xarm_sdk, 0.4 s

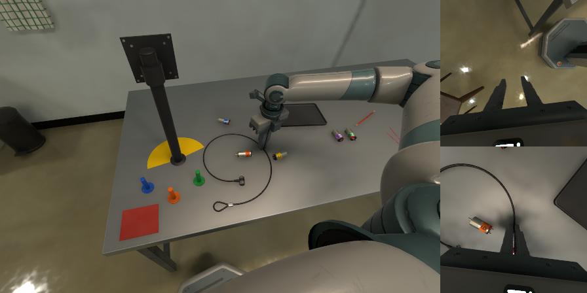R 499 -380 12, 0 0 -100, 10 -100 1, 4. L 325 557 148, 0 0 -100, -59 -80 0, 42. Base. Head -24 50. Camera 124 -31 583, 59 -26 -76, -40 -92 0
right.set_servo_cartesian([499.3, -380.1, 12.3, 179.7, -0.1, 5.5])
right.set_gripper_position(28)
left.set_servo_cartesian([324.7, 557.3, 147.6, -180.0, -0.2, -36.4])
left.set_gripper_position(281)
base.move(0.0, 0.0, 0.0)
head.move(-23.8, 49.8)

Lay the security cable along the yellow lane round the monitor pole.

right.set_servo_cartesian([503.6, -371.9, 38.5, 180.0, -0.5, 7.3])
right.set_gripper_position(0)
left.set_servo_cartesian([324.9, 557.3, 147.5, -180.0, -0.2, -36.4])
